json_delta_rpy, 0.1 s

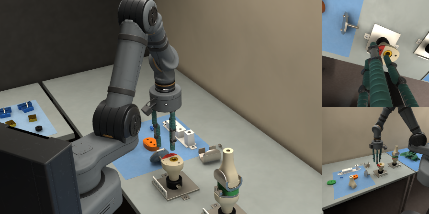R 512 -8 152, 0 1 -100, 51 -86 -1, 43. Base. Camera -777 -787 1081, 75 46 -47, 50 -86 -5

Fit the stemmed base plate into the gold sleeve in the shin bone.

{"arm": {"position": {"x": 7.0, "y": 7.6, "z": -1.9}, "rotation": {"roll": 0.3, "pitch": -0.2, "yaw": 4.1}, "grip": 0.62}}
